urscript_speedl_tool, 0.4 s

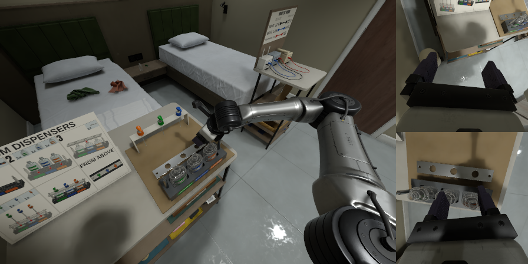R 16 440 383, -42 86 29, 55 -1 84, 60. L -393 296 -266, -15 63 76, 97 -7 25, 94. Base. Head -49 47. Camera 623, 0 74 68, 100 0 0

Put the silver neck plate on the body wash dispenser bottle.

speedl(in_tool([0.106, -0.055, 0.072, 0.74, 0.00, -1.26]), a=5) # right
rq_move(81) # right
speedl(in_tool([0.000, 0.000, 0.000, 0.00, 0.00, 0.00]), a=5) # left
rq_move(0) # left
set_base([0.000, 0.000, 0.000])
set_head([0.00, 0.00])
